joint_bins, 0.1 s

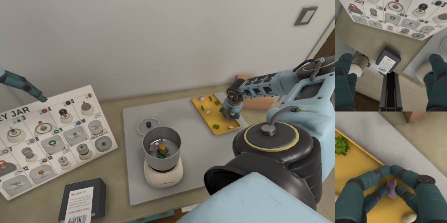R joints 59 99 -103 82 -103 39 -14, 272 -702 39, 6 -33 -94, -98 -19 0, 0, tips 18 -7 131, 19 5 131, -19 14 131, -19 -13 131. L joints 111 -13 -105 22 -64 101 -55, 577 0 380, 0 0 -100, 0 -100 0, 112, tips 19 66 131, 19 -66 131, -19 -66 131, -19 66 131. Torso joints 818. Base. Head -46 46. Camera 109 -62 658, 48 -50 -72, -72 -69 0

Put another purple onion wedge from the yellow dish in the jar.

129 131 130 131 128 131 127 0 128 128 128 128 128 128 128 128 128 128 128 128 128 128 128 128 128 128 128 255 128 128 128 128 128 128 128 128 128 128 128 128 128 128 128 128 128 128
